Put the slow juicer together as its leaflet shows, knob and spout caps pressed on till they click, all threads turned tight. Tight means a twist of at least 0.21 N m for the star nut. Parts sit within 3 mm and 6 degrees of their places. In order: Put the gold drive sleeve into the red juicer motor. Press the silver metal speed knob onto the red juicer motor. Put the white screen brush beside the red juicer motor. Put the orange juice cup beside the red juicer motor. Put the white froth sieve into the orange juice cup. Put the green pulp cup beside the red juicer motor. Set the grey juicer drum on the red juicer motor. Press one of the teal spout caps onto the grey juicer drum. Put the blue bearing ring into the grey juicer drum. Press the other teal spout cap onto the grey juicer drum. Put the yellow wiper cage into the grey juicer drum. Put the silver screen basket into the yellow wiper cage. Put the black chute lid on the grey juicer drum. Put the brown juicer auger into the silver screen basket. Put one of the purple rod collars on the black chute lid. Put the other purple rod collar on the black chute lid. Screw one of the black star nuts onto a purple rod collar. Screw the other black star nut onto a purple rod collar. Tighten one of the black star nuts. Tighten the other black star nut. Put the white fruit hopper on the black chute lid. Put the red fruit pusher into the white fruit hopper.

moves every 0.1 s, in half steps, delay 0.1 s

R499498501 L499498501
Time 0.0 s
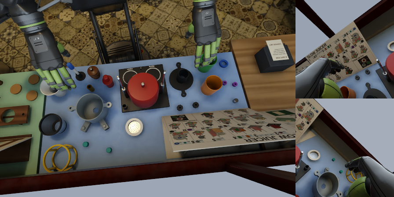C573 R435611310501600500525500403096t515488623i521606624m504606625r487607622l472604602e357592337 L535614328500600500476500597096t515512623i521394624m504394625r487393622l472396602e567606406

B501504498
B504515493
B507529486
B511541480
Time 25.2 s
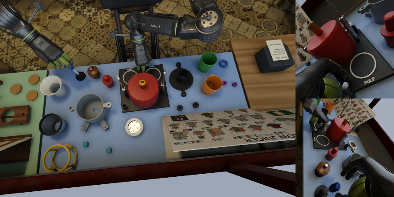C573 R408646338500600499581499442039t515520624i524574626m506573626r490540566l479539560e344601413 L487678347501600498476502597011t516467624i525443625m507439625r490457556l478458551e551611351

L501512501
hold
L500498500500500500500
L501498501
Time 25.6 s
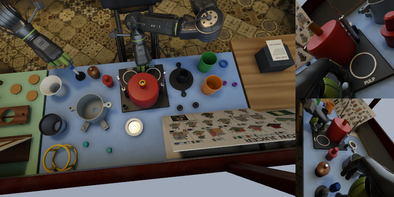C573 R408646339500600499581499442039t515520624i524574626m506573626r490540566l479539560e344601413 L487678347501600498476502597011t516467624i525443625m508439625r490457556l478458551e551612351

hold
hold
hold
hold
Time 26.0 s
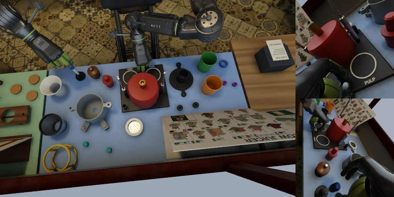C573 R408646338500600499581499442039t515520624i524574626m506573626r490540566l479539560e344601413 L487678347501600498476502597011t516467624i525443625m508439625r490457556l478458551e551612351

L501502501501500501500
L500504503
L500508503
L500510503
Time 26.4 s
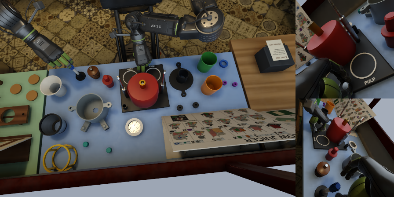C573 R408646338500600499581499442039t515520624i524574626m506573626r490540566l479539560e344601413 L487678347501600498476502597011t515467624i525443625m508439625r490457556l478458551e551612351

L500512503
L501516501
L501516501
hold
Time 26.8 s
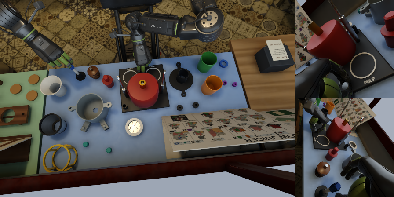C573 R408646339500600499581499442039t515520624i524574626m506573626r490540566l479539560e344601413 L487679347501600498476502597011t515467624i525444625m508439625r490457556l478458551e551612351

L500514503t503470487i496513495m498514494
hold
hold
R501520499t500505500i500494500m500495500 L501510501t503478492i498510496m499510496
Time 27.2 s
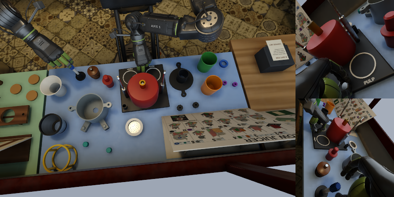C573 R408646339500600499581499442039t515520624i524574626m506573626r490540566l479539560e344601413 L487679347501600498476502597011t515467624i524443625m507439625r490457556l478458551e551612351

R503540497 L501506501503498500500t501494498i500503499m500503499
R503542497t500505500i500494500m500495500 Lt500501500i501499500m500499500
R503534500t500505500i500494500m500494500 Lt500503500i500497500m501497500
R501518501t500504500i500494500m501495500 L500502503500502500500t501505500i500493500m501495500r500500501
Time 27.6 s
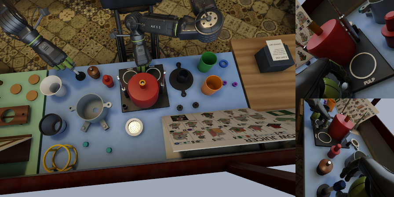C573 R408654338500600499581499442028t515525624i524568626m506568626r490540566l479539560e344601413 L487679347501600499475502597014t514469624i525442625m507438625r490457556l478458551e551613351

Rt500504500i500494500m501494500 L503494503t501507500i500489500m500492500r500501502l500501501
R501496501500500500500t500505500i500494500m500494500 L503478503500502500500t501505500i499492500m499493500r500502506l501502505
Ri500494500m500494500 L501468501t500502500m499498500r500501504l500501504
Rt499500500i500499500m500494500 L501470501r501503505l501502504
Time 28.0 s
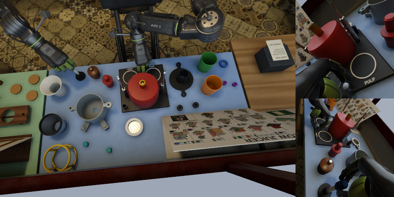C573 R408656338500600499581499442017t515529625i524561626m506561626r490540566l479539560e344601413 L487677348501600499476501597029t515475624i524432625m507430625r490459559l478460554e552612351

Rt500504499i499497499m500498499 L503478500r501502504l501502503
Rt501512497i499495498m499496498r500500498l500501498 L503488500l501501503
Rt502519494i499492497m499495496r500500497l501500497 Lr500500502
Rt501515496i499493498m500495497 Lr499499501
